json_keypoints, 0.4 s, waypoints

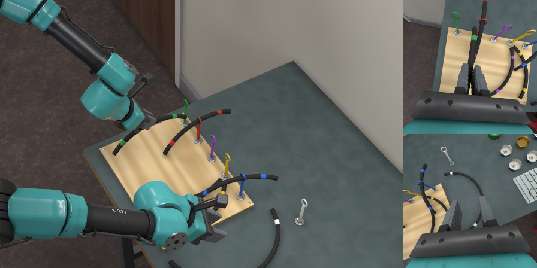R 758 -328 1011, 70 -2 -71, -3 -100 0, 38. L 682 64 961, 61 16 -78, 27 -96 0, 11. Camera 480 -1092 2328, 19 61 -77, 97 -26 3
{"right": {"points": [673.2, -325.9, 1096.0, 758.4, -299.1, 1010.8, 756.8, -356.9, 1010.6]}, "left": {"points": [608.6, 44.2, 1054.6, 685.7, 49.1, 961.5, 677.5, 78.8, 961.4]}}

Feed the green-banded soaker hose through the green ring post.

{"right": {"points": [673.3, -325.8, 1095.9, 758.5, -299.0, 1010.8, 756.8, -356.8, 1010.6]}, "left": {"points": [597.1, 87.8, 1033.3, 677.2, 99.6, 944.2, 671.8, 118.9, 944.1]}}
